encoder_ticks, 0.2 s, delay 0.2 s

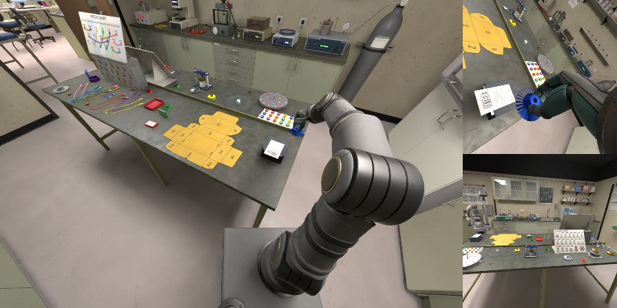R joints 24 8 4 100 22 36 -34, 526 -122 253, 6 0 -100, 100 0 6, 17, tips 13 23 104, 18 54 105, 4 51 105. Torso joints 570. Base. Head 0 50. Camera 16 159 688, 64 0 -77, 0 -100 0
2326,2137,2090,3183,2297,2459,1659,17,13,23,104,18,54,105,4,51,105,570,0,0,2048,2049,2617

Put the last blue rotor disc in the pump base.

2326,2137,2091,3182,2298,2459,1658,2,14,28,103,17,51,104,3,51,105,570,16,-116,2212,2049,2617
